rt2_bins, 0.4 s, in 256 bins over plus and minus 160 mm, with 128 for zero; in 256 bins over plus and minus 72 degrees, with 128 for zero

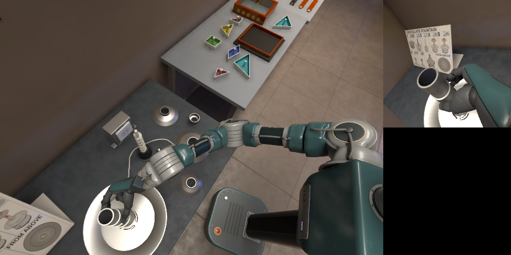R 579 204 302, -8 81 -58, 98 -4 -18, 40, tips 10 26 127, 24 78 127, 3 83 128, -10 40 67, -22 39 60. Base. Camera 418 161 898, 9 -46 -88, -93 -35 8

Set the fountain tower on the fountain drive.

0 127 132 121 128 128 128 190 128 128 128 128 128 128 128 128 128 128 128 128 128 128 128 128 128 128
